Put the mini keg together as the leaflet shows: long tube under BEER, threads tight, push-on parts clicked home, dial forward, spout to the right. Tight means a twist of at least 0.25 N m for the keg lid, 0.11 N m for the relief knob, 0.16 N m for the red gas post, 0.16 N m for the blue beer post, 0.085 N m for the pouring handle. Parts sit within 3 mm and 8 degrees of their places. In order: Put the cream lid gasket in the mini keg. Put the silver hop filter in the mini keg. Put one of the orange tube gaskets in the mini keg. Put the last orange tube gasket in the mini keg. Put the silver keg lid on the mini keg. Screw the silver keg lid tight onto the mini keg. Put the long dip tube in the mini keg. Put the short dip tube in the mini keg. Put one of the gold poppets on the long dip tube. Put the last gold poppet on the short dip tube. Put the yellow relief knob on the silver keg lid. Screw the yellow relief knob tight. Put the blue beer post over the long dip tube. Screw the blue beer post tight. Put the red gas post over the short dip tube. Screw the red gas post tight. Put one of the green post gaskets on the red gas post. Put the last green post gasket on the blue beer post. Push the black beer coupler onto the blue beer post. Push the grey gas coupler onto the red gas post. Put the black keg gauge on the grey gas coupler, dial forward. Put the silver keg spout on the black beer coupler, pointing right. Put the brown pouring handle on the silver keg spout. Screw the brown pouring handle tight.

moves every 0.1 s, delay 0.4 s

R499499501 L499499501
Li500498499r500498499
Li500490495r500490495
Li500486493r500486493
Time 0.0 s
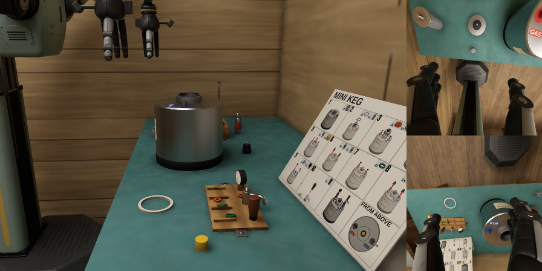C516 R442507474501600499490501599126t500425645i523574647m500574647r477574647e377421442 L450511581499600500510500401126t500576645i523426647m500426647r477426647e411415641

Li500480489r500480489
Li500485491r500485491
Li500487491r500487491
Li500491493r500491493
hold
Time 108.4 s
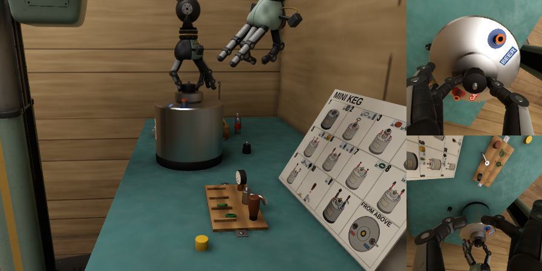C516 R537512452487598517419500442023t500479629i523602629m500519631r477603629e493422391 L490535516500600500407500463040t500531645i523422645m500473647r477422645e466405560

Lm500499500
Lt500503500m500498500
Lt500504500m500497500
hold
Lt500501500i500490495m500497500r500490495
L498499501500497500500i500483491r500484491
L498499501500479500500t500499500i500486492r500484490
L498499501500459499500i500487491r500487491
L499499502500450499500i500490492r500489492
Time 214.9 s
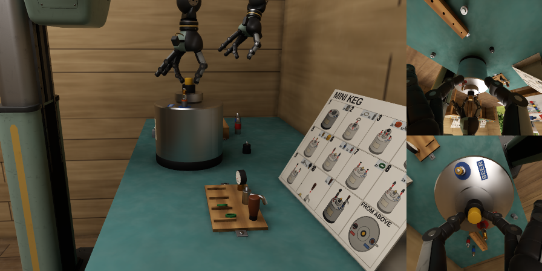C516 R492528516500600499401500517032t500474645i523603629m500524647r477602629e499414455 L541512576473591468576500436038t500529645i523398629m500473647r477397629e485420596

R500499499501448500500e493487508
R499499499501447500500
R499499499500448500500
R499499498500448500500t500503500m500498500
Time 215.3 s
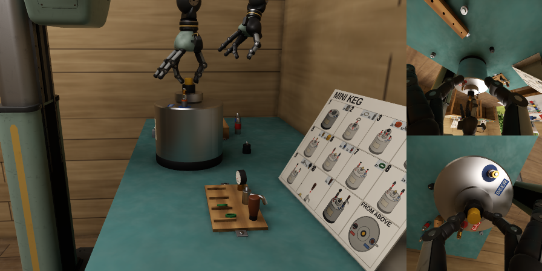C516 R492528515500600500426500433032t500474645i523603629m500524647r477602629e496408458 L541512576473591468576500436038t500529645i523398629m500473647r477397629e485420596

R500499499501448500500t500506500m500494500e491488509
R500499498501451500500
R499499498501469500500t500506500m500494500
Rt500501499m500494500
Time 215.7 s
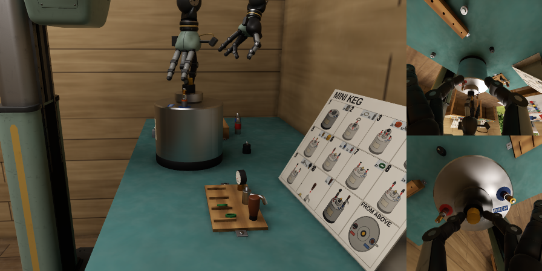C516 R492528515500600499496499400030t500475645i523603629m500523647r477602629e493403462 L541512576473591468576500436038t500529645i523398629m500473647r477397629e485420596

R499500498500499500500m500497500
R498500498500504500500t500511496i500497502m500486494r500498502
R498500498500522500500t500522492i500494505m500474487r500494505
R498499499500541500500t500529487i500494505m500465479
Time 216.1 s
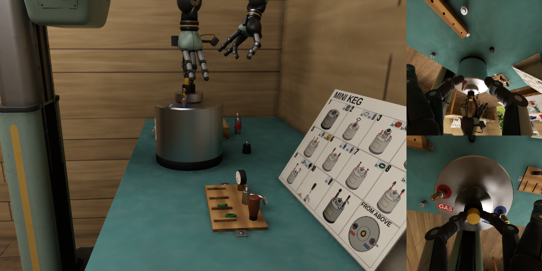C516 R492528516500600500533500406023t500478646i523603629m500518647r477602629e490399464 L541512576473591468576500436038t500529645i523398629m500473647r477397629e485420596

R498499499499548500500i500494505m500466480r500494505e508511493
R498499499499550500500i500494505m500465480r500494505
R498499499500550500500t500526488i500493505r500493505
R498499499500550500500i500493504r500493505e507512492
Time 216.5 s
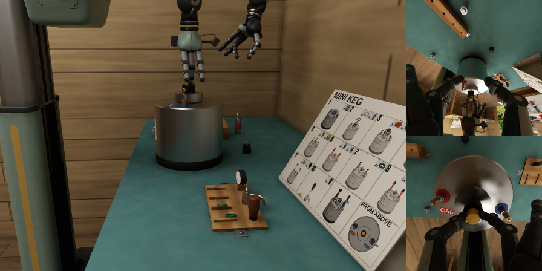C516 R492528515500600500501500400019t500479645i523598633m500516646r477598633e492402462 L541512576473591468576500436038t500529645i523398629m500473647r477397629e485420596

R498499500500550500500i500493504r500493504
R498499500499550499500i500493504r500493504
R499499500499550500500i500493504
R499499501500550500500i500493504r500494503e506512494
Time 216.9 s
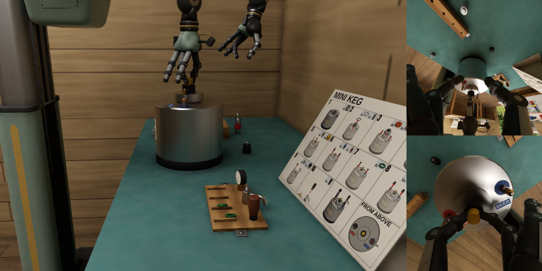C516 R492528515500600500425500434019t500480645i523589639m500516646r477590639e495407458 L541512576473591468576500435038t500529645i523398629m500473647r477397629e485420596

R500499501500551499500i500494503
R500499501500550499500i500495502r500495502
R501499501500550500500e505513494
R501499500500551500500r500497501
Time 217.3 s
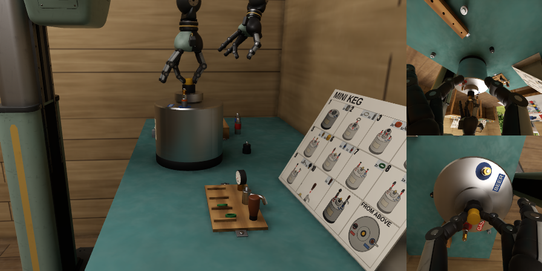C516 R491528515500600500400500494019t500480645i523582643m500516646r477584642e498412456 L541512576473591468576500436038t500529645i523398629m500473647r477397629e485420596

R501499500500550499500
R502499500499550499500e504511495
R502499500499551500500
R502499499500547499500
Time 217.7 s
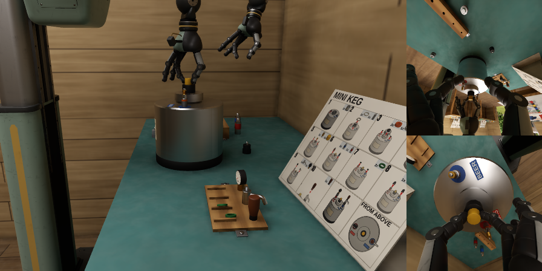C516 R491528516500600500424500565019t500480645i523577645m500516646r477579644e500418453 L541512576473591468576500436038t500529645i523398629m500473647r477397629e485420596

R502499499500529499500e502505496
R502499499500510500500
hold
hold
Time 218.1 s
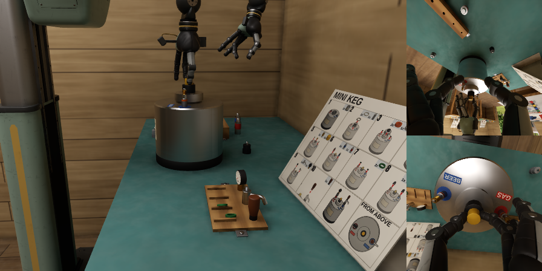C516 R491528516500600500494500600019t500480645i523577645m500517646r477578645e502424451 L541512576473591468576500436038t500529645i523398629m500473647r477397629e485420596

R501499499500515499500
R501499499500527499500
R501499499500519499500
R501499499500507500500
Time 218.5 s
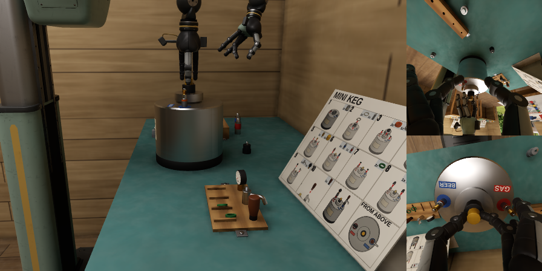C516 R491528516499600500497500600019t500480645i523577645m500516646r477578645e502424451 L541512576473591468576500436038t500529645i523398629m500473647r477397629e485420596

hold
hold
Rt500513495m500480491
Rt500501500m500499500
